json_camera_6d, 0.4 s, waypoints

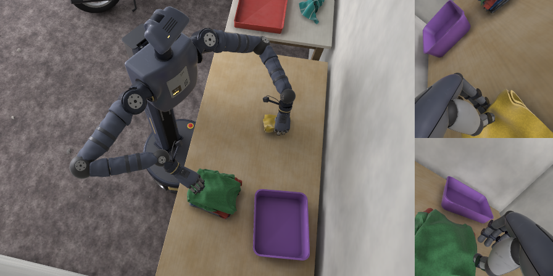R -44 209 1475, 29 56 78, 83 26 -50, 20, tips 15 29 124, 21 65 126, 4 65 125, -13 65 121, -27 66 109. L 367 -43 1743, 4 33 94, 17 -93 32, 3, tips 17 -33 125, 21 -52 126, 6 -51 127, -13 -48 122, -28 -49 109. Base. Camera 2382, -2 -45 -89
{"right": {"position": [-0.044, 0.209, 1.475], "rotation": [0.484, -0.785, 0.387, 0.826, 0.264, -0.499], "gripper": 0.020, "thumb": [0.015, 0.029, 0.124], "index": [0.021, 0.065, 0.126], "middle": [0.004, 0.065, 0.125], "ring": [-0.013, 0.065, 0.121], "little": [-0.027, 0.066, 0.109]}, "left": {"position": [0.367, -0.043, 1.743], "rotation": [-0.985, -0.142, 0.098, 0.167, -0.932, 0.323], "gripper": 0.003, "thumb": [0.017, -0.033, 0.125], "index": [0.021, -0.052, 0.126], "middle": [0.006, -0.051, 0.127], "ring": [-0.013, -0.048, 0.122], "little": [-0.028, -0.049, 0.109]}, "base": [0.000, 0.000, 0.000]}

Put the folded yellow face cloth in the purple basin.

{"right": {"position": [-0.044, 0.209, 1.475], "rotation": [0.484, -0.785, 0.387, 0.826, 0.264, -0.499], "gripper": 0.020, "thumb": [0.015, 0.029, 0.124], "index": [0.021, 0.064, 0.126], "middle": [0.004, 0.065, 0.125], "ring": [-0.013, 0.064, 0.122], "little": [-0.027, 0.067, 0.109]}, "left": {"position": [0.365, -0.089, 1.660], "rotation": [-0.985, -0.142, 0.098, 0.167, -0.922, 0.349], "gripper": 0.000, "thumb": [0.020, -0.071, 0.107], "index": [0.019, -0.029, 0.115], "middle": [0.005, -0.036, 0.119], "ring": [-0.013, -0.047, 0.121], "little": [-0.028, -0.050, 0.109]}, "base": [0.000, 0.000, 0.000]}
